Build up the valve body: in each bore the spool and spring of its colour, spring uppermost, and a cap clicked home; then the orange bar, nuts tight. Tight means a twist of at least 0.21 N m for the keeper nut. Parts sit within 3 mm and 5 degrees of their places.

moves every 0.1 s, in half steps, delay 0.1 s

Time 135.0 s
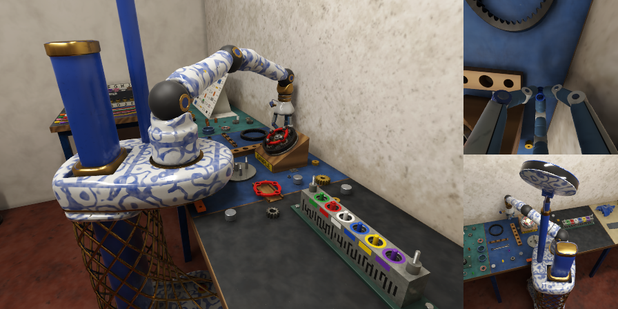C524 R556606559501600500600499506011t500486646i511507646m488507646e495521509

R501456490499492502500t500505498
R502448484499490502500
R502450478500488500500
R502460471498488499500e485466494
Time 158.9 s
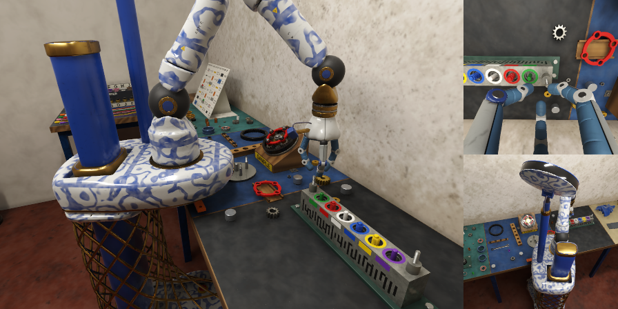C524 R554587420501600500515500599028t500478647i519511646m481512647e497471443

R480500559499500502500
R472502571
R475504568
R479504552
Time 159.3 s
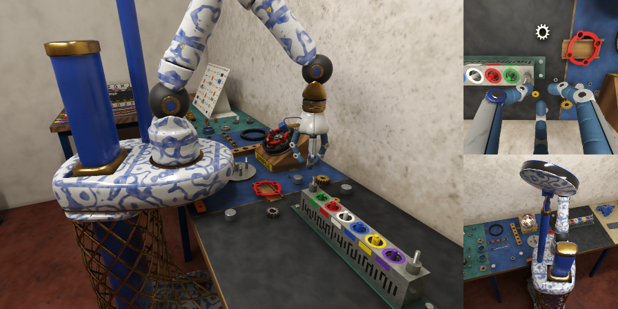C524 R550587431500600500515500599029t500477647i519511646m481512647e493469446

R485504541
R482506545
R469510568
R455512598
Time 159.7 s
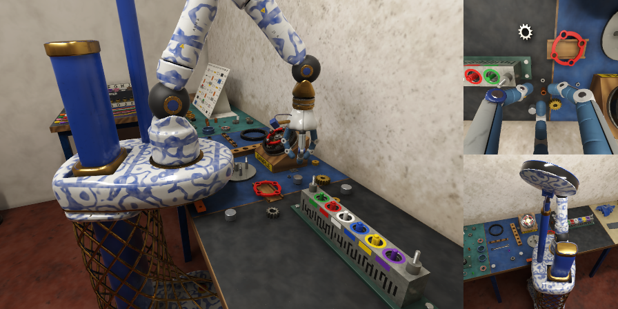C524 R546588443500600500515500599029t500477647i519511646m481512647e489467451

R443516619
R436518628
R433518633
R433518631
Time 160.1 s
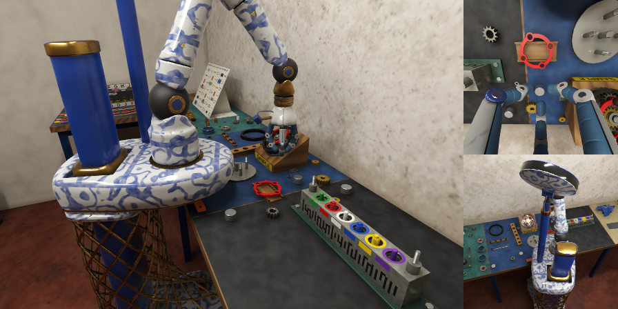C524 R534592468500600499515501599029t500477647i519511646m481512647e483467459

R434518629e474510557
R437518624
R446516608
R456514585
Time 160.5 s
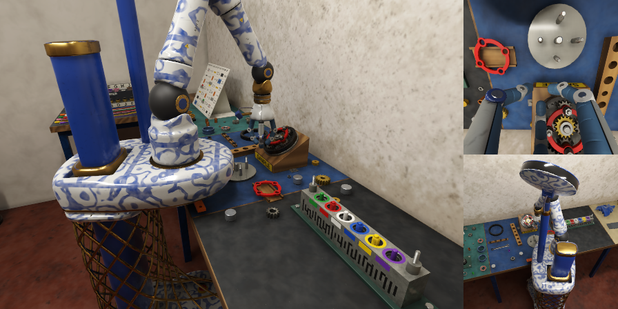C524 R520596494500600499515501599029t500477647i519511646m481512647e478469471

R471510561
R478506544
R474506536
R460510539
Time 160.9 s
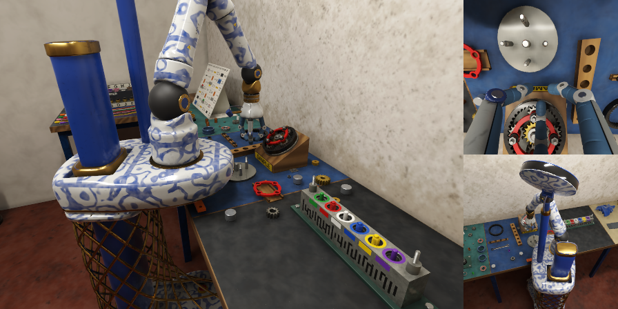C524 R514598506500600500515500599029t500477647i519511646m481512647e476471476

R435516557501500498500
R411522575
R394526585
R389528588
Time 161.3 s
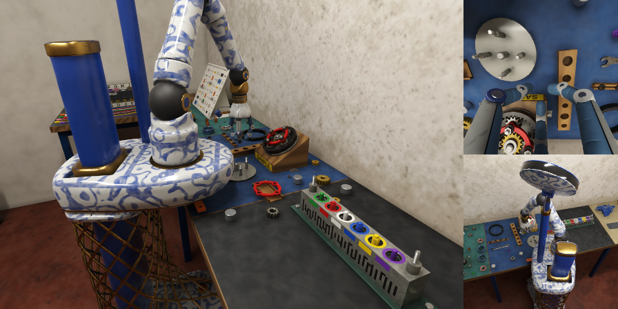C524 R499602520501600500515500599029t500477647i519511646m481512647e468474484

R387528587
R390526584e438532552
R405522574e443532542
R424518560
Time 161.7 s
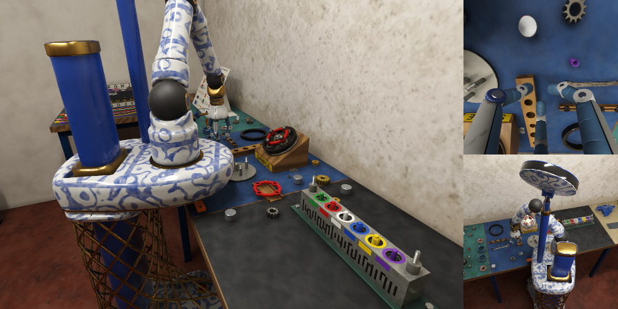C524 R476607538501600499515501599029t500477647i519511646m481512647e456480495

R445514543
R465508528
R484504514
hold
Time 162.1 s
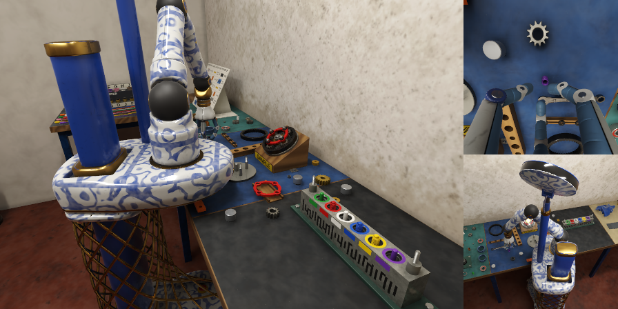C524 R465610546500600500515500599029t500477647i519511646m481512647e451484498

hold
hold
hold
R499514502
R501532504
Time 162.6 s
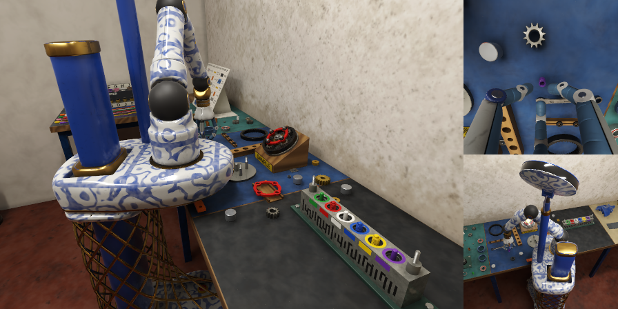C524 R465610546500600500515500599029t500477647i519511646m481512647e451485499

R501542504
R499542502t500503500i499499501m503498500
R500534500t500504498i498499499m504497498
R501524498t500507497i493496497m508495496
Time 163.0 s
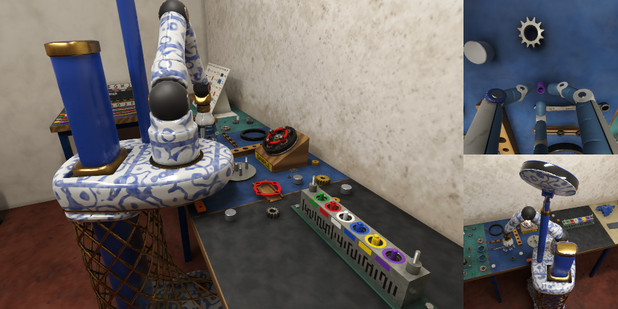C524 R465619547500600500515500599027t500478647i519511647m482511647e452490504

R501512498t500501500i499499500m501499500
R500504500t500503500i496498499m503498499
Rt500504499i494497498m506497498
Rt500502501i498499501m502499501
